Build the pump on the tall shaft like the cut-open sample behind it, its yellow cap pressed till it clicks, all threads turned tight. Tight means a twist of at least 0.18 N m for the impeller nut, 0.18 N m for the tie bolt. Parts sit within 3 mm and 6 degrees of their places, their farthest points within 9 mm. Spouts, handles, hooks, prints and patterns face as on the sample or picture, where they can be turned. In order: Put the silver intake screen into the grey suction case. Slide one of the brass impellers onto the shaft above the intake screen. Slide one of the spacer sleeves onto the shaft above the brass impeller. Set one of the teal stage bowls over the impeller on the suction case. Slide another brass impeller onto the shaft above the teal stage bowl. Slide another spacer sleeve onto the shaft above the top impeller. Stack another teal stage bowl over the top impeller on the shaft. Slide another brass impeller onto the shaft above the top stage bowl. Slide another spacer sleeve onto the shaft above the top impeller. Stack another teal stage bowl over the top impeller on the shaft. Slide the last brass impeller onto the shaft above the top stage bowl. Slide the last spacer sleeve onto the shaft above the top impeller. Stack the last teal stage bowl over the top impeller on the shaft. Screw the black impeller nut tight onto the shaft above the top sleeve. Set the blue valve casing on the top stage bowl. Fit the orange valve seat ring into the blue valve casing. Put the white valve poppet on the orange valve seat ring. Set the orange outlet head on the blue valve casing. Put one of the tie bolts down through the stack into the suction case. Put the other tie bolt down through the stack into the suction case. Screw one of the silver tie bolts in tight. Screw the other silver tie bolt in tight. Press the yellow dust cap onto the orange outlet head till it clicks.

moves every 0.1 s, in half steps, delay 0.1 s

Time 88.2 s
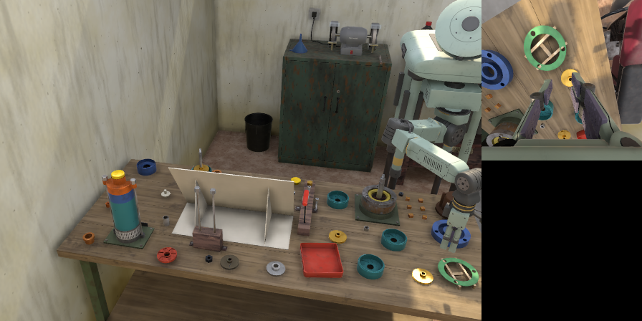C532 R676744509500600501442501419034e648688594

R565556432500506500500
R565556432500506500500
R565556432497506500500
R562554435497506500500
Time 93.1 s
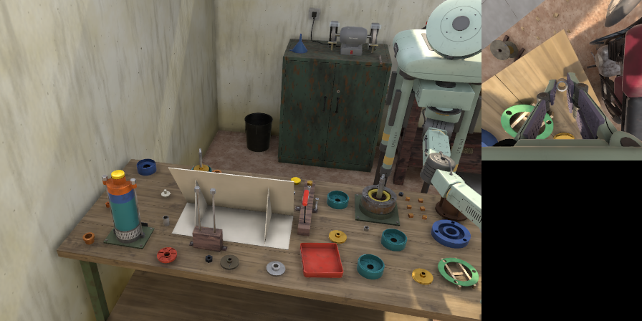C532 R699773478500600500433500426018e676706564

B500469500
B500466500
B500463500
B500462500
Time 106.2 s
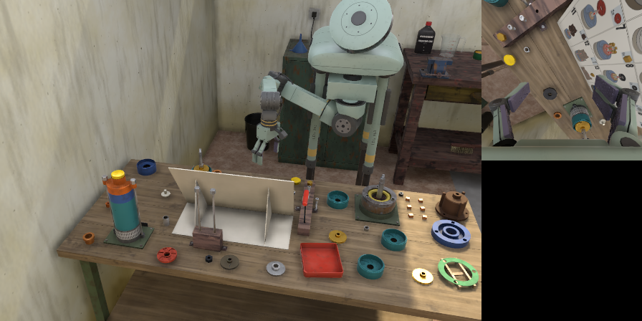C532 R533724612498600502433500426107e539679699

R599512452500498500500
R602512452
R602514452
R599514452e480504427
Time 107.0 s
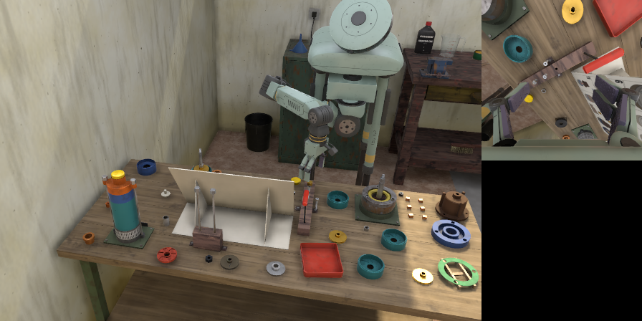C532 R574730594497600502434500425107e535676673

R592530452e501512399
R589534452e503526393
R588540451e511524392
R582544451498500499500
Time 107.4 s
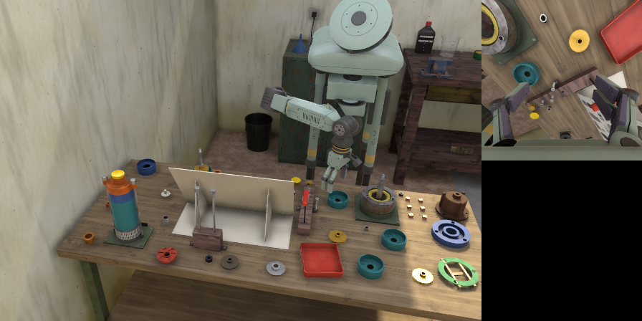C532 R595736584498600502434500425107e535679649

R581546453497500497500
R581546453
R581548453
R578548453498502499500
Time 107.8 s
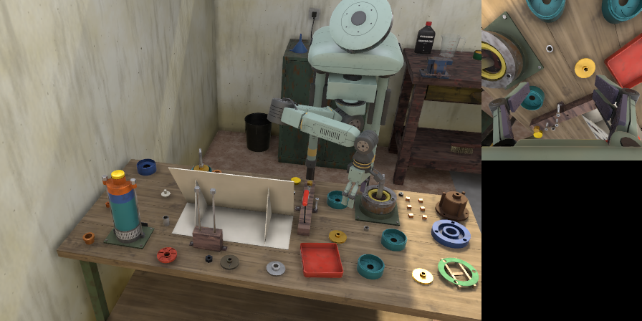C532 R613746574498600501434500425107e542681628

R575548453
R574546455497500497500
R573546456
R569546458
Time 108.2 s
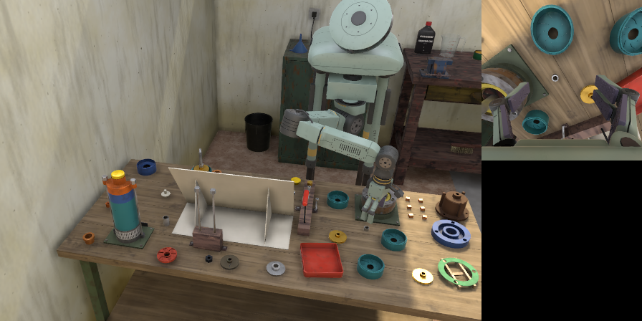C532 R633758563499600501433500426107e557686606

R564544460
R556538464
R544530472498502499500
R524518484
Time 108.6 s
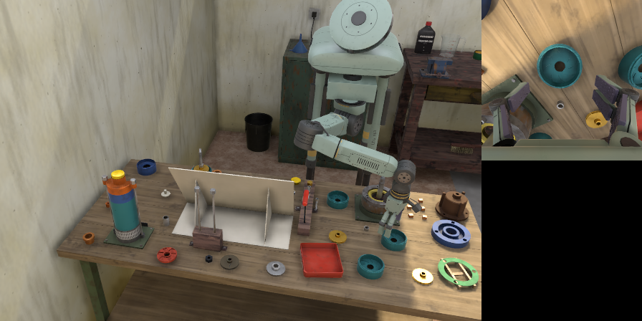C532 R645766556499600501433500426107e566690596

hold
hold
hold
R500514500
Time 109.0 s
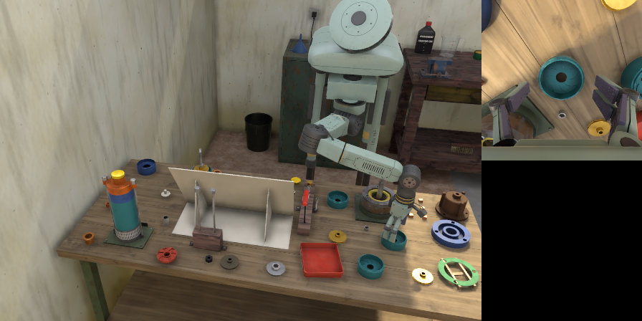C532 R648769554500600501433500426107e569692594

R500528500
R500536503
R502534501
R500528500
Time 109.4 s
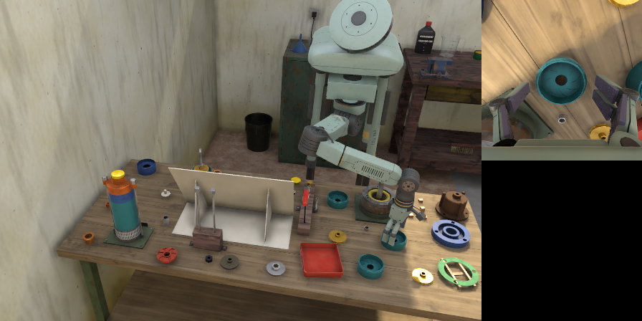C532 R648774554500600501433500426107e569694593

R500518500
R500508500
hold
hold
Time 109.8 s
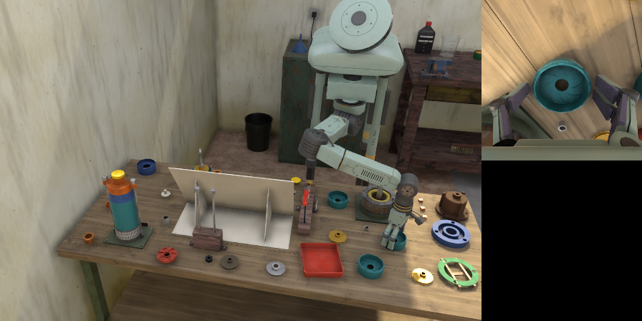C532 R648778554500600501433500426107e569697593

R498500499498500499480
hold
hold
R502500501
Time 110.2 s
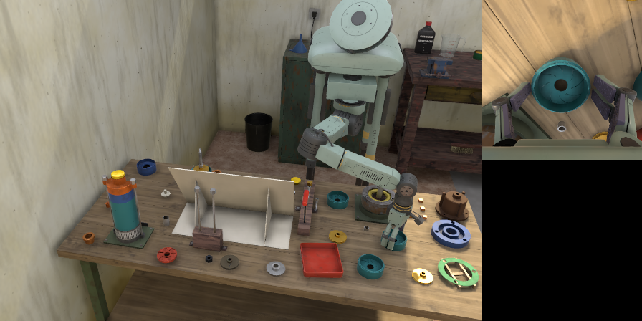C532 R648778554500600500433500426100e569697593

hold
hold
hold
R500500500500500500495
hold
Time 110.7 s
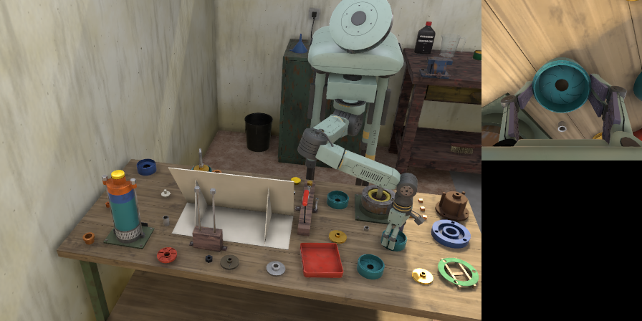C532 R648778554500600500433500426091e569697593

hold
hold
hold
R496484502
R488468505
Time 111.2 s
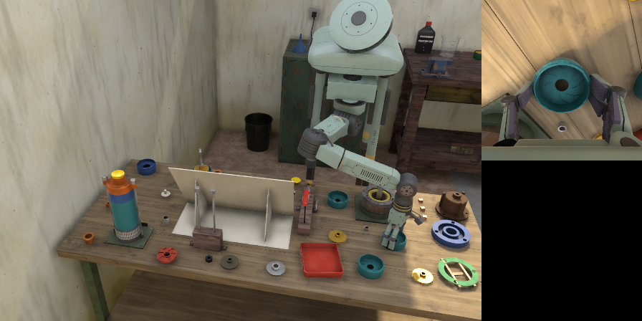C532 R648778554500600500433500426091e569697593

R468452523
R449444543500498500500
R435442553
R427444559502498501500
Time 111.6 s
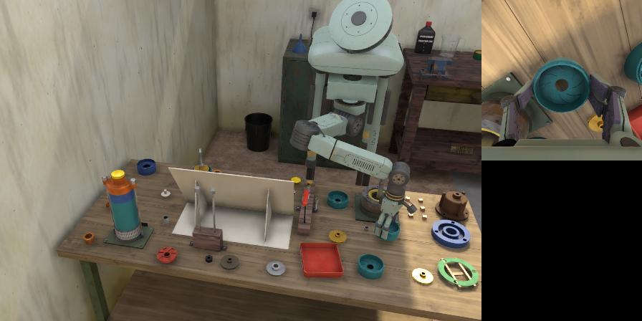C532 R640768561501600499433500425091e562691600

R422448563
R419452566
R421458567502498501500e441486596
R421462567503498503500
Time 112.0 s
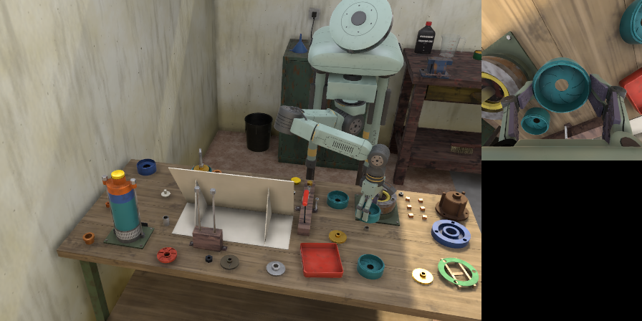C532 R621757576500600499434499425091e544684623

R419466566503498503500
R418468564
R419470566502498501500
R419472563
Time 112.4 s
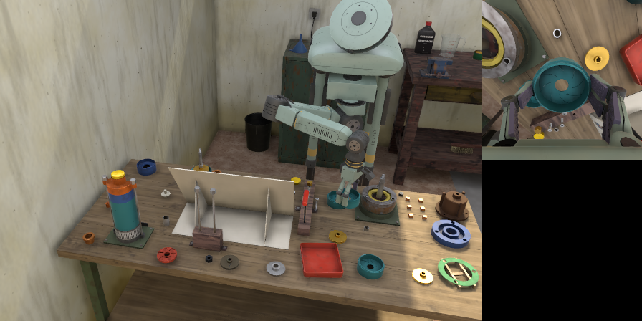C532 R605751588499600500435499424091e536683641

R418472562
R417472559503500503500
R416472555
R411472551
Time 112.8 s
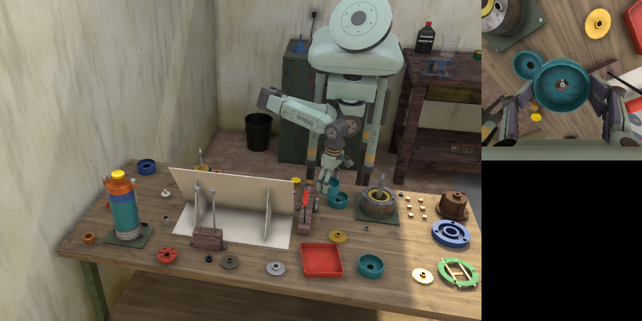C532 R587746601498600501436499423091e532684667

R409474547
R405476543502498501500
R402474536
R402474533e523500569
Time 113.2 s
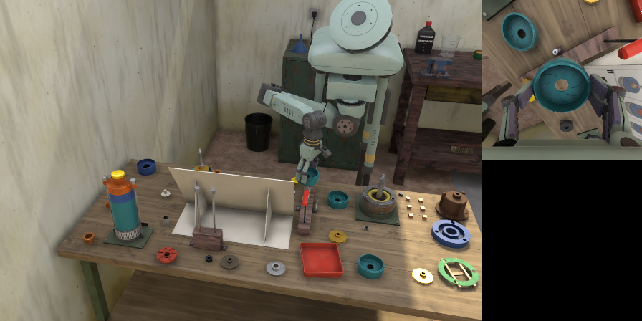C532 R567741610498600502437500423091e533689690

R399474531e530478564
R396472531e526484550
R399472531500502500500e518500538
R400474529e520486529
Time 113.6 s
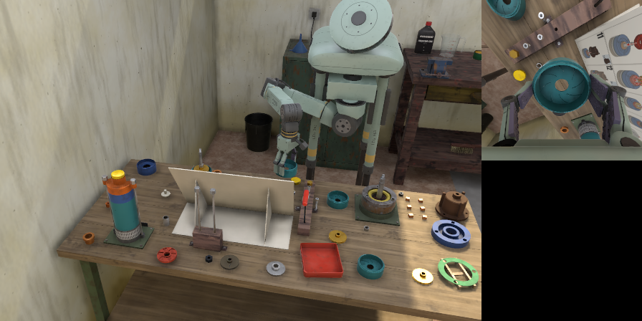C532 R545735617498600502436500423091e538688703

R398474529e522468524
R400472529e516478516
R400472529e506494508
R399472531
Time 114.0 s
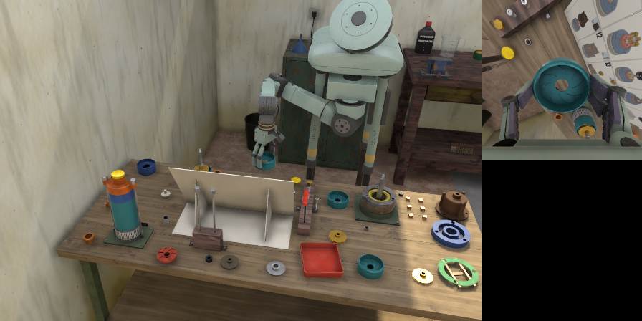C532 R523730623499600502436500423091e542685709

R400470529499502502500
R399472531
R400474529
R402474530502502501500
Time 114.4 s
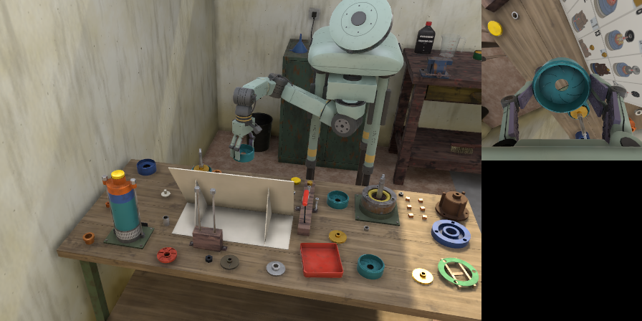C532 R501725629499600501435500424091e541685708

R405476530
R406478531499502502500
R408482533
R408488533499502502500
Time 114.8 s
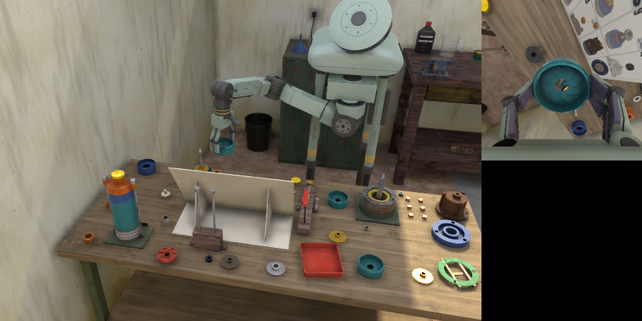C532 R480720636500600501434500425091e539685702

R415496531
R423504530
R436510524500502500500
R448512522
